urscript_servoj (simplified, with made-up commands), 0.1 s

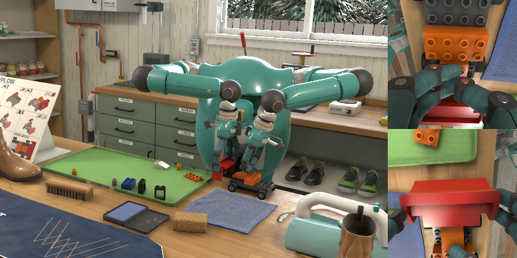R joints 98 40 -75 101 95 -88 -78, 417 -31 74, -1 -2 -100, -94 35 0, 89, tips 0 -55 145, 12 51 147, -12 51 147. L joints 101 50 -86 97 -68 67 42, 444 37 73, -11 -29 -95, 93 -36 1, 0, tips 0 -2 142, 12 2 142, -12 -1 145. Torso joints 478. Base. Camera 1728 71 541, -95 -15 -26, -17 99 4
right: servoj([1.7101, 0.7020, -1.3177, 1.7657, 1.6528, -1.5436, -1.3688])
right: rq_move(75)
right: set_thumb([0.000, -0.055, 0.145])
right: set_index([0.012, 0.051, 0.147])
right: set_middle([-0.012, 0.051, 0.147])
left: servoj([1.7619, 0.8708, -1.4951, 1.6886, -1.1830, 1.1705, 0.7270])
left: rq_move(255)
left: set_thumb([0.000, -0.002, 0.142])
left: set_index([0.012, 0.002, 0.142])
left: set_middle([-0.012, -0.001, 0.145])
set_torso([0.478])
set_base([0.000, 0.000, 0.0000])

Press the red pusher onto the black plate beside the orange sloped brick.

right: servoj([1.7068, 0.7026, -1.3186, 1.7662, 1.6449, -1.5379, -1.3673])
right: rq_move(104)
right: set_thumb([0.000, -0.022, 0.142])
right: set_index([0.012, 0.025, 0.145])
right: set_middle([-0.012, 0.023, 0.145])
left: servoj([1.7477, 0.8644, -1.5034, 1.6795, -1.1934, 1.1595, 0.7193])
left: set_thumb([0.000, -0.022, 0.128])
left: set_index([0.012, 0.016, 0.135])
left: set_middle([-0.012, 0.017, 0.135])
set_torso([0.477])
